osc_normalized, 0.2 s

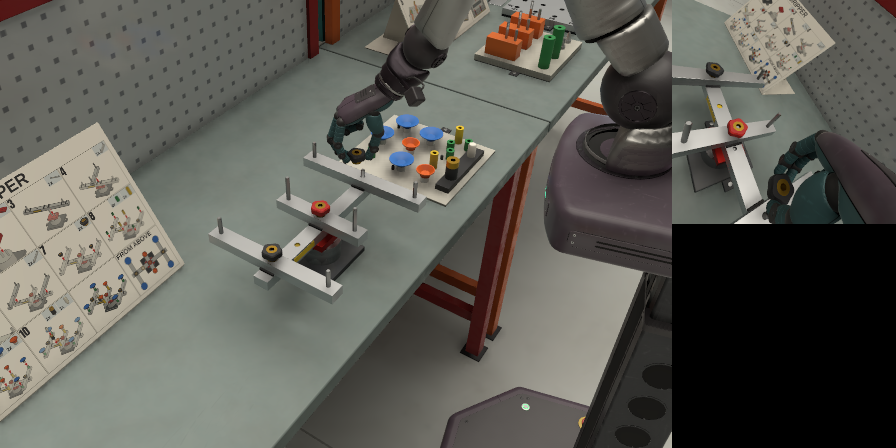R 500 -46 173, 0 0 -100, 92 38 0, 26, tips 15 25 124, 23 66 125, 6 66 125, -10 43 56, -22 42 51. Base. Camera 165 952 909, 27 -71 -65, -94 -35 0

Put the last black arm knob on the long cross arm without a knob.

[-0.010, -0.064, -0.113, 0.000, 0.000, 0.000, 0.76, 0.000, 0.000, 0.000, 0.000, 0.000, 0.000, 0.000, 0.000, 0.000, 0.000, 0.000, 0.000, 0.000, 0.000, 0.000, 0.000, 0.000, 0.000]
